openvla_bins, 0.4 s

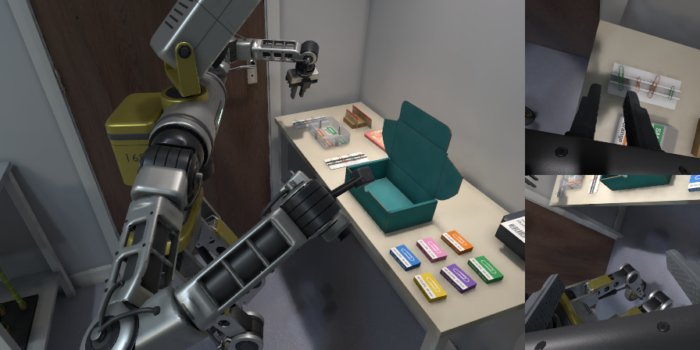R 101 53 671, 19 4 98, 69 71 -17, 110. L 135 -314 1411, -11 49 87, 94 -23 25, 26. Base. Camera 720, -4 -82 -58

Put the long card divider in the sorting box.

128 128 128 128 128 128 255 128 128 128 128 128 128 59 186 127 123
